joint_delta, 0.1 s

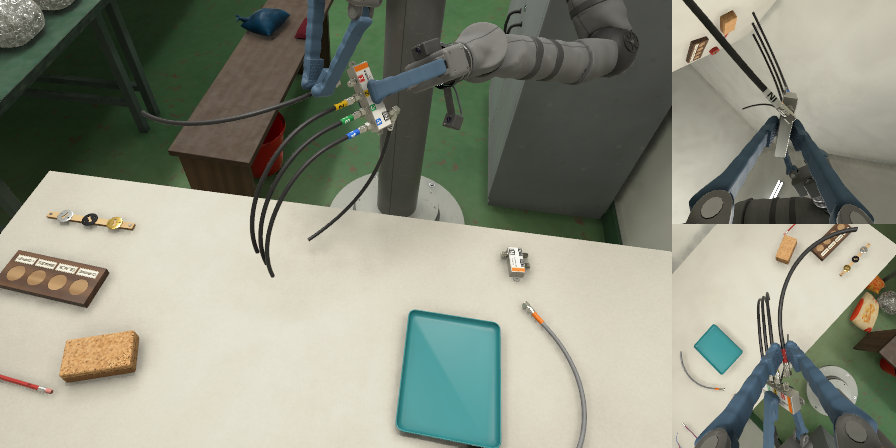R joints 98 13 -75 68 121 -141 -37, 677 -114 351, 30 -26 -92, -65 -76 0, 6. L joints 43 29 -55 110 -6 -25 25, 633 -45 308, 73 -67 15, 43 61 66, 16. Camera 1228 13 753, -61 -13 -78, -16 99 -4

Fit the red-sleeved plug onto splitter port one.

R500500500500500500500496 L499499502500497502500484
